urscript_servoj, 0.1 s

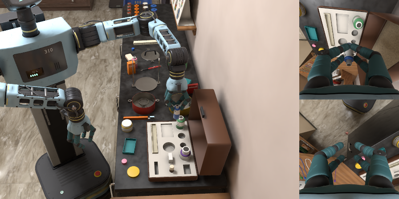R joints 111 9 -115 93 111 -69 -38, 434 18 143, 0 0 -100, -39 92 0, 24, tips 19 -20 131, 19 20 131, -19 20 131, -19 -20 131. L joints 116 73 -114 91 -81 77 79, 518 416 200, 21 -10 -97, 44 90 1, 0, tips 18 9 127, 19 -6 126, -19 -18 130, -19 18 130. Torso joints 710. Base. Camera 1172 -141 1013, -62 40 -68, 54 84 0
servoj([1.9414, 0.1627, -2.0014, 1.6151, 1.9433, -1.2077, -0.6629]) # right
rq_move(200) # right
set_thumb([0.019, -0.020, 0.131]) # right
set_index([0.019, 0.020, 0.131]) # right
set_middle([-0.019, 0.020, 0.131]) # right
set_ring([-0.019, -0.020, 0.131]) # right
servoj([2.0232, 1.2806, -1.9913, 1.5827, -1.4097, 1.3467, 1.3835]) # left
rq_move(255) # left
set_thumb([0.018, 0.009, 0.127]) # left
set_index([0.019, -0.006, 0.126]) # left
set_middle([-0.019, -0.018, 0.130]) # left
set_ring([-0.019, 0.018, 0.130]) # left
set_torso([0.710])
set_base([0.000, 0.000, 0.0000])

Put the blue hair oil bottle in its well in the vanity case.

servoj([1.9420, 0.1615, -2.0001, 1.6140, 1.9448, -1.2092, -0.6629]) # right
set_thumb([0.019, -0.021, 0.131]) # right
servoj([1.8889, 1.0922, -1.9996, 1.3456, -1.3323, 1.2183, 1.2897]) # left
rq_move(254) # left
set_thumb([0.018, 0.005, 0.126]) # left
set_index([0.019, 0.001, 0.123]) # left
set_middle([-0.019, 0.003, 0.122]) # left
set_ring([-0.019, -0.003, 0.122]) # left
set_base([0.000, 0.000, 0.0001])
